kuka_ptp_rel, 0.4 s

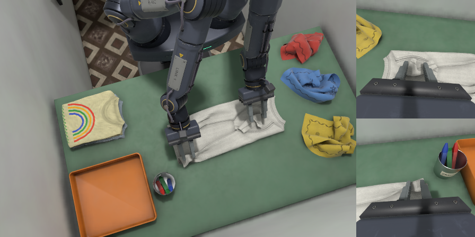R joints -49 66 -54 116 -20 -28 49, 559 -135 59, 72 1 -69, 1 -100 0, 24. L joints -37 51 -34 128 9 -35 6, 498 148 63, 73 0 -69, 1 -100 0, 40. Torso joints 496. Base. Camera 653 -196 984, -24 7 -97, 29 96 0

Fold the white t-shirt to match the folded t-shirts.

R: PTP_REL {A1 17.94, A2 -18.49, A3 24.78, A4 -10.77, A5 -18.99, A6 33.16, A7 -0.28}
L: PTP_REL {A1 -3.76, A2 -6.48, A3 -4.10, A4 -10.09, A5 0.76, A6 30.57, A7 -3.35}
